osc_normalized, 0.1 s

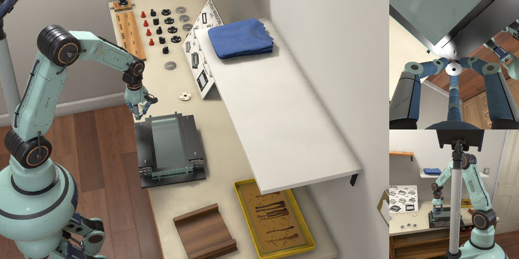R 370 226 142, 0 0 -100, -97 -25 0, 22, tips 0 -19 145, 16 9 146, -16 9 146. Base. Camera 318 -1151 1491, 14 67 -73, 97 -23 -3

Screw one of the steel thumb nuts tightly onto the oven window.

[-0.003, -0.001, -0.003, 0.005, -0.002, 0.031, 0.91, 0.000, 0.000, 0.000, 0.000, 0.000, 0.000, 0.000, 0.000, 0.000, 0.000, 0.000, 0.000]
